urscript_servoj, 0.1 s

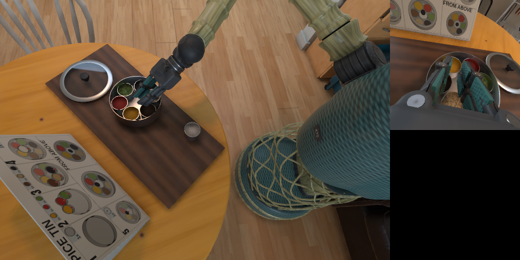R joints 113 50 65 114 59 32 52, 829 -100 872, 67 47 -57, 57 -82 0, 22. Torso joints 430. Base. Camera 716 297 1551, -9 -38 -92, -99 -1 10
servoj([1.9662, 0.8708, 1.1313, 1.9951, 1.0258, 0.5534, 0.9071])
rq_move(205)
set_torso([0.430])
set_base([0.000, 0.000, 0.0000])

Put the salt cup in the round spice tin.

servoj([1.9744, 0.8739, 1.1633, 2.0690, 0.9598, 0.6420, 1.0220])
rq_move(171)
